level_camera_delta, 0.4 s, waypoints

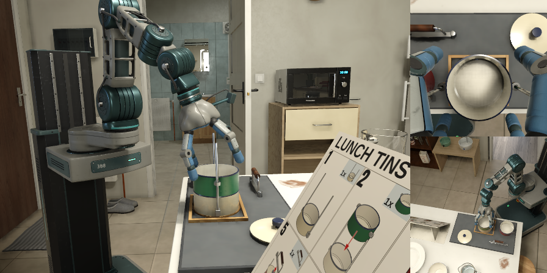R 19 203 782, 34 94 0, -65 24 -72, 145, tips 0 -82 157, 82 0 157, 0 82 158, -82 0 158. Camera 349, 0 18 98, 100 3 0

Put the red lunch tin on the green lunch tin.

R498461557499515493501t500500500i500500500m500500500r500500500
